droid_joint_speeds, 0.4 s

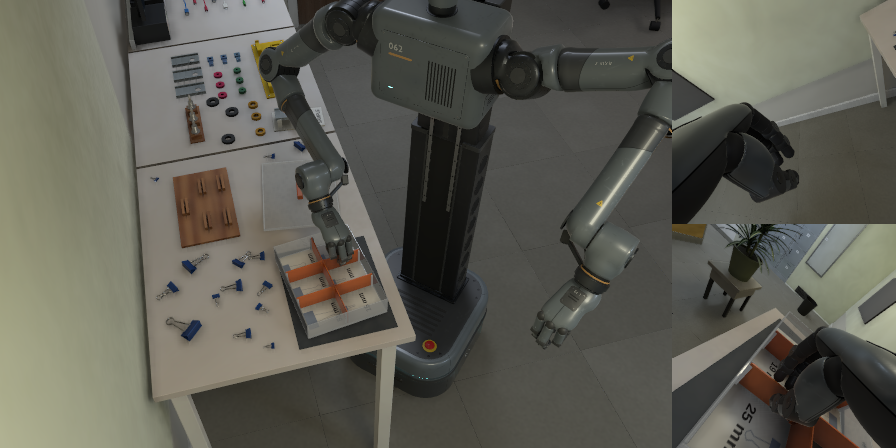R joints 1 54 -58 120 23 -30 6, 363 -80 55, 6 10 -99, 53 84 12, 14, tips 17 31 123, 25 63 125, 6 62 124, -13 41 65. L joints 30 117 -60 119 111 -17 -11, 462 470 260, -1 -1 -100, -96 28 1, 15, tips 17 -31 123, 25 -63 125, 6 -63 125, -13 -41 67. Torso joints 783. Base. Camera 1275 521 1383, -56 -37 -74, -53 85 -3

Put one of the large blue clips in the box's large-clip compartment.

[0.01, 0.13, 0.07, 0.25, 0.05, -0.14, 0.08, 0.85, 0.000, 0.000, 0.000, 0.000, 0.000, 0.000, 0.000, 0.000, 0.000, 0.000, -0.002, 0.003, 0.00, 0.00, 0.00, 0.00, 0.00, 0.00, 0.00, 0.84, 0.000, 0.000, 0.000, 0.000, 0.000, 0.000, 0.000, 0.000, 0.000, 0.000, 0.000, 0.000, 0.000, 0.000, 0.000, 0.000]
